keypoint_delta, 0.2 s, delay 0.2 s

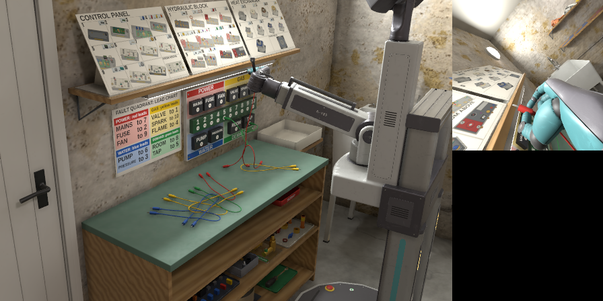R 134 486 2239, -49 7 87, 87 -3 50, 0, tips 18 36 104, 19 58 104, 7 33 70, -8 29 65, -17 31 57. Base. Camera 1027, 1 37 93, 100 -2 0

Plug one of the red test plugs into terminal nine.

R508415485492494494491495496t500504497i501493496m500500500r500500498l501501502 B500500500
